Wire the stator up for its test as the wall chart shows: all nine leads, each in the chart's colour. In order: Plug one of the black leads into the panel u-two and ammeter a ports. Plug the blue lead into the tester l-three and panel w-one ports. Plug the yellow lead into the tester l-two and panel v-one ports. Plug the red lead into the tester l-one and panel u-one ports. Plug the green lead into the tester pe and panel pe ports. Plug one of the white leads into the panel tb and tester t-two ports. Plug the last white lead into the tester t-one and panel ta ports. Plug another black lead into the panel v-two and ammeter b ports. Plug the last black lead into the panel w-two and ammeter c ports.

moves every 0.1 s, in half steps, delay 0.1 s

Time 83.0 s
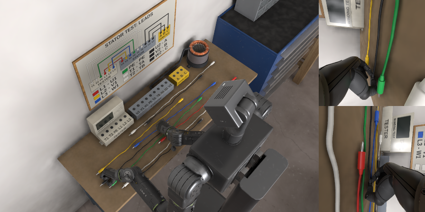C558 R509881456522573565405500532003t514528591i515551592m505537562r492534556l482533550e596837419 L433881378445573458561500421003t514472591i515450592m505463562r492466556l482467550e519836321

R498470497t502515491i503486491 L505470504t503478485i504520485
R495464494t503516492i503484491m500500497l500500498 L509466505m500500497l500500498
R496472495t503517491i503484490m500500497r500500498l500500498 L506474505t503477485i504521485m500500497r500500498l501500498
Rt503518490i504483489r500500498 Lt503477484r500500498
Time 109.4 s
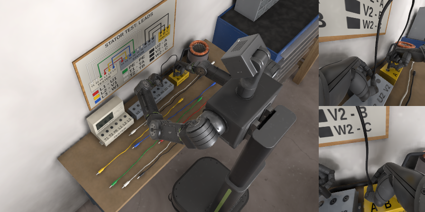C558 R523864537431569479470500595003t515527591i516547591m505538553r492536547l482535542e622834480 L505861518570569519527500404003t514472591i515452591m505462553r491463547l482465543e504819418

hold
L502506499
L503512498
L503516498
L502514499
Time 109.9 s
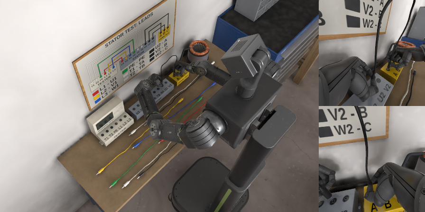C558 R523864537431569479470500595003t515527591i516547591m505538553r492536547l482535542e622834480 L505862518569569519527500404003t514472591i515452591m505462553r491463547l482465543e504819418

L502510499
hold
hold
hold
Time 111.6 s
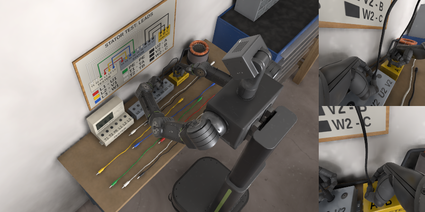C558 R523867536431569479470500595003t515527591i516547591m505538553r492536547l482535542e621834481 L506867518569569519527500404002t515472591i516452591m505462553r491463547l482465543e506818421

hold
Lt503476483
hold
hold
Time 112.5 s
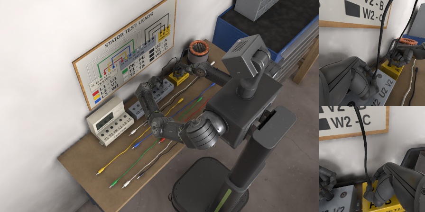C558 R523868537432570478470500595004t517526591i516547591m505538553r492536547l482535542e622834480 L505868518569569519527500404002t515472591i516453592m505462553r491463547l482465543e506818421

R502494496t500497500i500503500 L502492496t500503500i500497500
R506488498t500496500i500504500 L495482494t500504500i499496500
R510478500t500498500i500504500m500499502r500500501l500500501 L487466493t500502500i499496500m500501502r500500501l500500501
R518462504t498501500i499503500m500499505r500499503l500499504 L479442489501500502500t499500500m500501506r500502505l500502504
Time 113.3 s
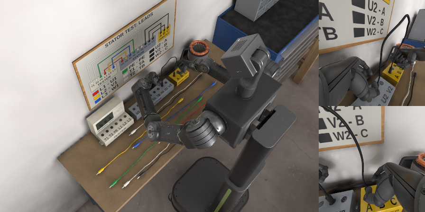C558 R527859537432570479470500595008t515524591i515553591m505536559r492534552l482534546e626834481 L502854516567571521527502404008t514476591i515446592m505464559r491465551l482466546e501819414

R539438472525492483500r500500502l501499502 L504460416514488535500r500500502l500500501
R544462476528490478500l500500501 L483486407511488537500l500500501e487516389
R548482483529490475500m500500501l500500501 L473502402509488538500
R551498488529490475500 L466510400508488539500l500500501
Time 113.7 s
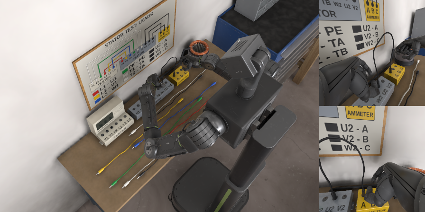C558 R533848534438577485467491594008t515525591i515554591m505537562r492534555l482533549e633832481 L503846506551580531533515407008t515475591i515446592m505464562r491465554l482467548e498824394

R553506490529490475500 L464510401508486539500r500501501
R554508491529492475500 L466510400507486538500l501500501
R555510493528492474500 L466512400505486539500
R555510493528492474500 L464512399506486541500
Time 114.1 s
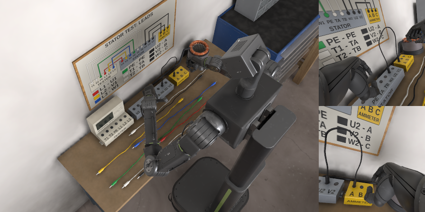C558 R544848532454589499458479588008t515525591i515554591m505536562r492534555l482533550e641830480 L495847486525589539535530411008t515475591i515446592m505464562r492466555l482467549e500825374

R554512494528490474500 L464514401506486541500l500501500
R552512492526490472500 L464516404501486540500
R549514492525492470500 L466518407495484539500
R547516492524492469500 L471522416485482537500
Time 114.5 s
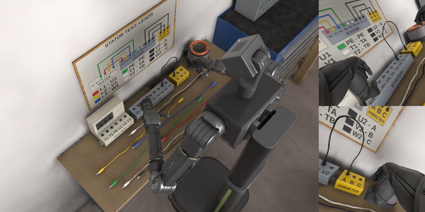C558 R554850532469594513449472581008t515525591i515554591m505536562r492534555l482533550e649826479 L487849469499590543534541416008t515475591i515446592m505464562r492466555l482467550e506823356

R545520493523492467500 L472526425477480533500
R542522493521492468500 L477528437471480528500
R538522493520492467500 L480526445468480524500
R537524492517492467500e515488506 L482528451467480523500
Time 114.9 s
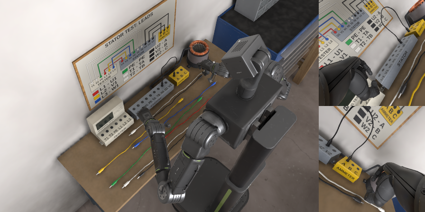C558 R563853531486596525439472574008t515525591i515554591m505536562r492534555l482533550e654823478 L482853455476592532535539415008t515475591i515446592m505464562r492466555l482468550e514823347

R534524491516492465500e512490509 L485528454466480521500
R535526493516494465500e508494507 L486528455465480520500
R532528493516494465500e502498503 L486528455463480518500
R531528491516494465500e500500503 L484528457463480518500
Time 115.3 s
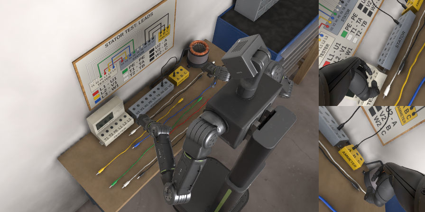C558 R570858530505593535430478568008t515525591i515554591m505536562r492534555l482533550e657822479 L478858446461592510541527413008t515475591i515446592m505464562r492466555l482468550e520825348

R529528492516494465500e498500501 L484528457463478518500
R531530494515494463500 L484528457465478520500
R532532493515494463500 L486530455465480520500
R531536491515494463500 L486536455465480520500
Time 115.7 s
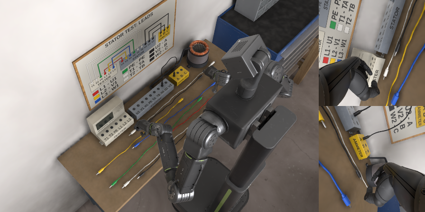C558 R576863529524586545424488564008t515525591i515554591m505536562r492534555l482533550e657822479 L475863437452586485550513414008t515475591i515446592m505464562r492466555l482468550e524828351

R529542492516494465500e490512477 L485542458465480517500
R524554494512496473500e486520463 L487556467473484514500
R514562495508498484500 L493564478482490509500
R506548495504498492500 L497550487
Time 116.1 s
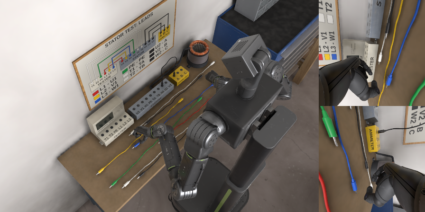C558 R582870528539575554420499560008t515525591i515554591m505536562r492534555l482533550e655823476 L472870430446575463559502419008t515475591i515446592m505464562r492466555l482468550e528830354

hold
hold
hold
L502500499
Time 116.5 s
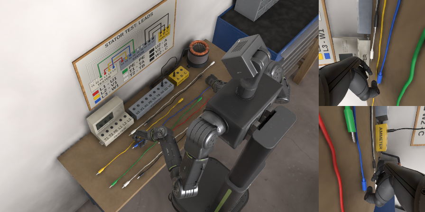C558 R582876528541572555420501560008t515525591i515554591m505536562r492534555l482533550e654825473 L471876428445573459561501420008t515475591i515446592m505464562r492466555l482468550e529831356

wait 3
L500500500
hold
hold
L502500499
hold
hold
R501512502 L502512499
R500526503 L504526499
R500532503 L504532499
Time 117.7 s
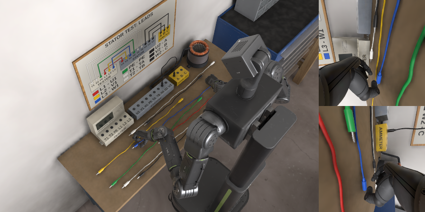C558 R582877528541572555420501560008t515525591i515554591m505536562r492534555l482533550e654825473 L471877428445573459561501420008t515475591i515446592m505464562r492466555l482468550e529831356

R500526500 L503528500
R502516499 L502516499
hold
hold
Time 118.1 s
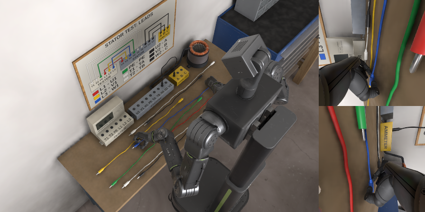C558 R582882529542572555420501560008t514525590i515554591m505536562r492534555l482533550e652826473 L472882428445573459561501420008t514476590i515446591m505464562r492466555l482468550e530832357

Ri500500501 Lt501500500
hold
Rt501501501i500498501 Lt501498500i500503500
R500498500t501504500i501496500 L499500498t501496500i501505500
R500496500i501495500 L499496498
Ri501495500 Li501505500
R502496499t500497500i500497500 L500494497498500501500t500498500i500505500
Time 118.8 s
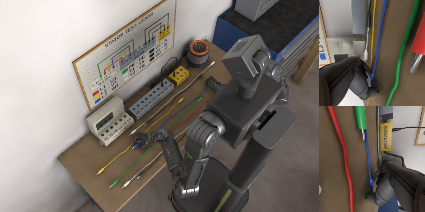C558 R582882529541572555420500560005t514527591i515552592m505537563r492534555l482533550e652826473 L472882428445573459560501420005t514473590i515447592m505464562r492466555l482468550e530832357

R502488499t501506496i501493496m500500499r500500499l500500499 L502488499t500503500i500501500
R500480497t502516490i503485489m500500497r500500497l500500498 L502480499t501493496i502509495m500500499r500500499l500500499
R496470495t503523485i504481485l501500498 L504470502t503484490i504516488m500500497r500500497l501500498
R495466494t503521487i504483488m500500497l501500498 L506466505t503478485i504520484
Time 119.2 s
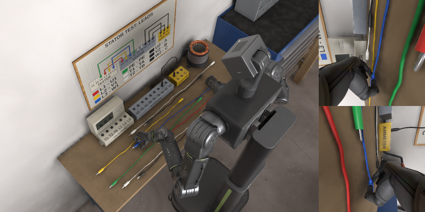C558 R582880529541572555420501559002t515528590i516548591m506537561r492534554l482533549e653826473 L472880428445572459560500420003t514473590i516451591m505464562r492466555l482468550e530832357

R495474494t502518490i503485491m500500497r500500498l501501498 L506474505t503479486m500500497l501499498
R499486496t501513493i502489494r500500498 Lt503477485i505521484m500500497r500500498l501500498
Rt501512494i502490495m500500497r500500498l500500498 Lr500500498
Rr500500498l500500498 Li505522483m500500497r500500498l500500498
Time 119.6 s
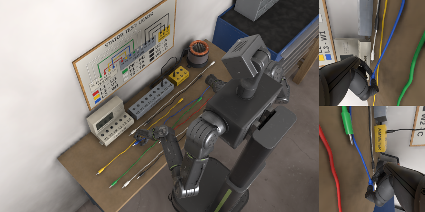C558 R582875528541572555420501560002t515528591i515548591m506537558r492534551l483533547e653826473 L472875429445572458561500420002t515472590i516452591m505463558r492467552l483467547e530832357

Rm500500497r500500498 Lt503477483r500500498l500500498
hold
Rm500500498r500501498l500501498 Lt503478485i505520484m500500498r500500498l500499498
Lt503480487i504519486r500499498
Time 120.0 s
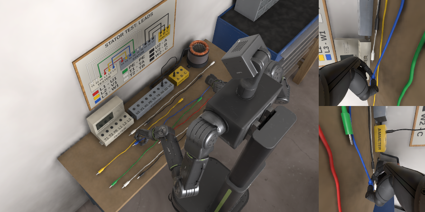C558 R582875528541572555420501560002t514529591i517548592m506537555r492534549l482533545e654826473 L472875429445572458561500420001t514472591i515452592m505463555r492467550l482467545e530832357

Lt503482488i504517487m500499498
Rm500501499r499501499l500501499 Lt502483489i503516488l500499499
Lt502484490i503515489r500499499
Lt502485491i503515490
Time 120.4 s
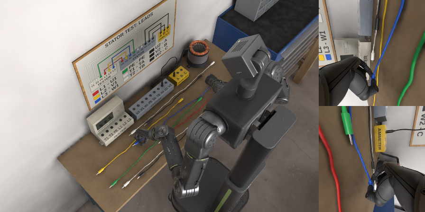C558 R582875528541572555420501560002t514529591i517549592m506537553r492535548l482535543e654826473 L472875429445572458561500420002t514472591i516452592m505463553r492466548l482466543e530832357

hold
Lt502486491i503514490r499499499
R498496497498498501500 L503496500503498500500i503514491
R481480492495488506500 L508476501514496505500t502486492
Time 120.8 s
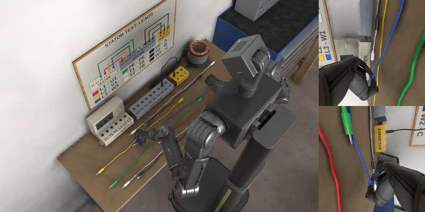C558 R582875528541572555420501560002t514529591i517549592m506538553r491535547l482535543e654826473 L472875429445572458561500420002t514472591i515452592m505462553r492465547l482465543e530832357

R462462484490476513500 L515454503526492510500
R450448478485468517500 L521438504534488514500
R448444475483466518500t503512493i501489493r500501500 L522434506537486515500e531496484
R448444475485466519500t504515491i502487491 L521436507539486511500
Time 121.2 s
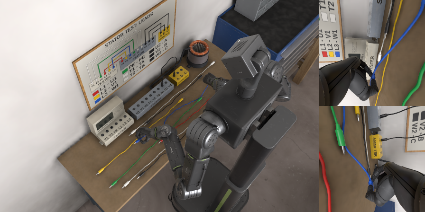C558 R577871526533576555415499552002t514529591i517549592m506538553r491535547l482535543e655823476 L474870430443574464563510423002t514472591i515452592m505462553r491465547l482465543e534831355

R446444476485464519500t504517489i502484489 L516440508539486508500
R444446477485464519500t504519487i504483488 L512446509540486502500i503513491r500499500
R444446477483464518500t503521485i505481486 L509450511540486499500
R444444477482464519500t503523483i505480484 L507454512540486497500
